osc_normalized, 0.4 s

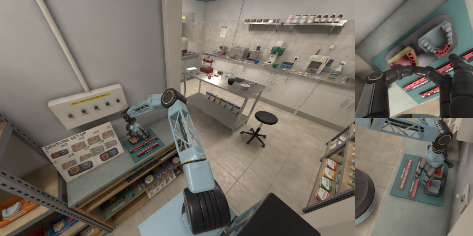R 852 48 61, 0 0 -100, -56 -83 0, 0, tips 0 -12 157, 30 94 177, 0 9 159, -30 98 175. Camera 11 155 914, 63 -44 -64, -57 -82 0

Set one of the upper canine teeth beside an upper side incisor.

[-0.001, 0.002, -0.039, 0.000, 0.000, 0.000, 0.99, 0.000, 0.000, 0.000, 0.000, 0.000, 0.000, 0.000, 0.000, 0.000, 0.000, 0.000, 0.000]
